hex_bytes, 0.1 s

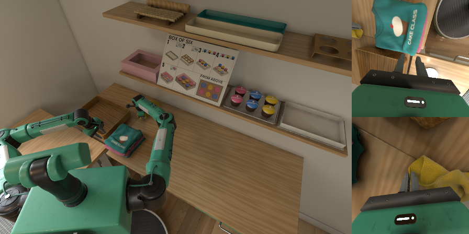R -269 1064 937, -1 100 8, -17 -8 98, 5. L -469 904 655, 18 97 15, -47 22 -86, 30. Base. Camera 1091, 0 75 66, 100 0 0

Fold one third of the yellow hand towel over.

7D07B57BA7DB7FB81DF03800800800800800800BA4800800800
